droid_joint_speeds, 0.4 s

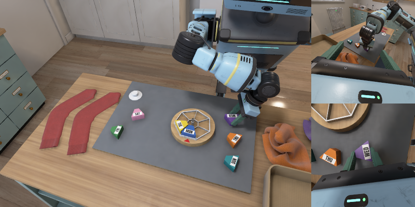R joints 146 10 -110 99 -77 96 165, 477 -81 839, 5 -42 -91, -99 -14 1, 42. L joints 71 55 6 137 -74 66 -7, 408 189 1072, 40 -88 -24, -91 -39 -12, 110. Torso joints 274. Base. Camera 1101 -201 1600, -64 -21 -74, -21 97 -9

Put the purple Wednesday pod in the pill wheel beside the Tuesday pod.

[0.09, 0.03, 0.07, -0.01, 0.08, 0.08, -0.04, 0.66, 0.00, 0.00, 0.00, 0.00, 0.00, 0.00, 0.00, 0.00, 0.000, 0.000, 0.000, 0.000]
